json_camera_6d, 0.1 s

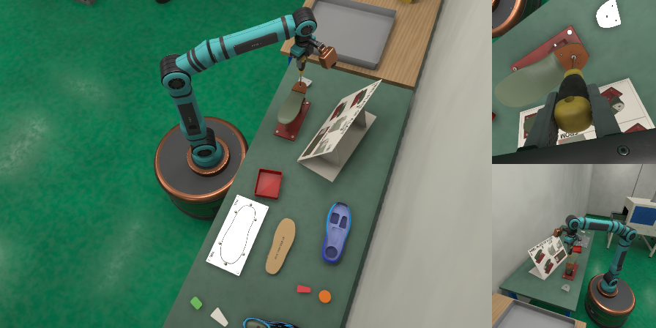R 243 -441 1590, 10 44 89, 68 -69 26, 31. Base. Camera 1588, -9 -43 -90
{"arm": {"position": [0.243, -0.441, 1.590], "rotation": [-0.728, -0.579, 0.368, 0.678, -0.689, 0.258], "gripper": 0.031}, "base": [0.000, 0.000, 0.000]}

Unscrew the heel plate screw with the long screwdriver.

{"arm": {"position": [0.245, -0.441, 1.593], "rotation": [-0.978, -0.118, 0.172, 0.179, -0.899, 0.400], "gripper": 0.022}, "base": [0.000, 0.000, 0.000]}
